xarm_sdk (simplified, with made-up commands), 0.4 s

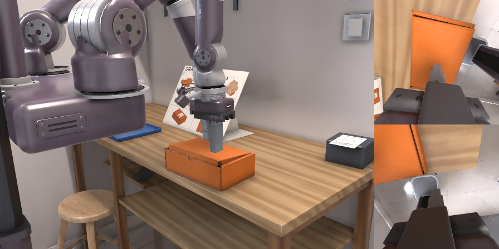R 345 -151 146, 3 -6 -100, 8 -99 6, 0. L 445 -7 120, 0 -5 -100, -100 -9 0, 0. Base. Camera -207 -747 428, 59 76 -26, 78 -62 -3
right.set_servo_cartesian([345.4, -151.3, 145.9, 176.5, -1.2, 4.7])
right.set_gripper_position(0)
left.set_servo_cartesian([445.4, -6.7, 120.2, 179.9, -2.6, -84.6])
left.set_gripper_position(0)
base.move(0.0, 0.0, 0.0)

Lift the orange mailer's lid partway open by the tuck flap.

right.set_servo_cartesian([340.3, -72.1, 104.9, 176.4, -0.9, 4.9])
left.set_servo_cartesian([537.8, -15.7, 102.3, 180.2, -7.1, -84.5])
base.move(-0.1, 0.0, 0.0)
